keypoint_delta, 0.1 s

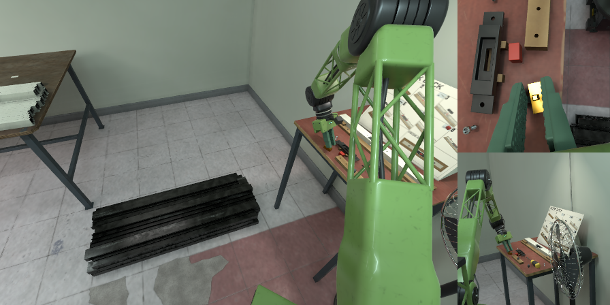R 456 645 678, 33 82 -47, -82 0 -57, 18. Camera 1519, 0 71 71, 100 0 0

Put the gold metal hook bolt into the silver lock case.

R500504500500500500500500500
